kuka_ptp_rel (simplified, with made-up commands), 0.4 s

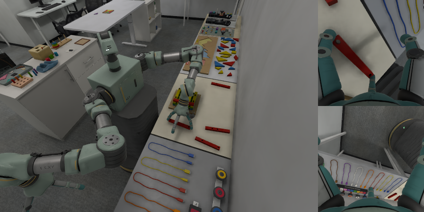R joints 105 24 66 111 26 126 -94, 165 -587 197, 0 0 -100, 0 100 0, 142, tips 0 -108 127, 96 55 129, -96 55 129. L joints 101 31 -108 117 -99 52 -18, 429 -4 49, 2 -50 -87, 4 -86 50, 142, tips 0 80 146, 81 -40 142, -80 -40 142. Torso joints 249. Base. Camera 621 -488 838, -36 55 -75, 87 49 -5

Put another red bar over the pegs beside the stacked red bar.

R: PTP_REL {A1 -0.09, A2 -0.08, A3 0.03, A4 0.17, A5 0.07, A6 -0.04, A7 -0.04}
L: PTP_REL {A1 8.53, A2 8.68, A3 1.96, A4 4.49, A5 8.23, A6 6.59, A7 -6.22}
